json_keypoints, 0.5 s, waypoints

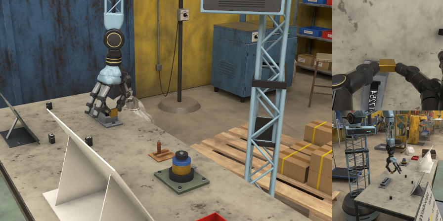R 496 340 100, 3 6 -100, 56 83 6, 26, tips 0 -26 175, 30 99 175, 0 23 178, -30 99 175. Camera -113 1720 651, 25 -90 -35, -96 -27 0
{"arm": {"points": [492.6, 333.4, 220.0, 483.6, 321.0, 98.8, 509.4, 359.2, 101.7], "thumb": [0.0, -26.4, 175.4], "index": [30.3, 99.1, 175.1], "middle": [0.0, 23.0, 177.9], "ring": [-30.3, 99.2, 175.0]}}

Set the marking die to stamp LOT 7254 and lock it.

{"arm": {"points": [544.1, 264.5, 208.0, 538.2, 258.7, 87.2, 558.5, 282.8, 89.2], "thumb": [0.0, -13.9, 171.1], "index": [30.3, 99.0, 175.2], "middle": [0.0, 2.2, 170.3], "ring": [-30.3, 99.0, 175.1]}}
